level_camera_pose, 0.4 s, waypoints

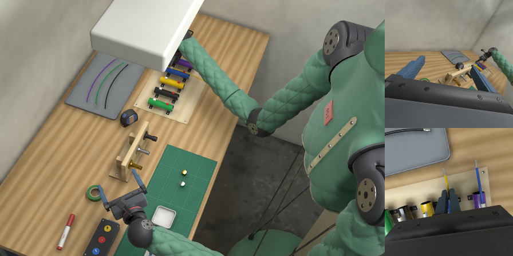R 10 1551 1467, -30 95 11, 34 0 94, 6. L -124 1344 744, -44 11 89, 88 -15 45, 110. Base. Camera 1597, 7 81 58, 100 -9 0
R502888617470595511534500594006 L469836436456511589588485545110 B500500500

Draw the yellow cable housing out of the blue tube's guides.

R502888617470595511534500594000
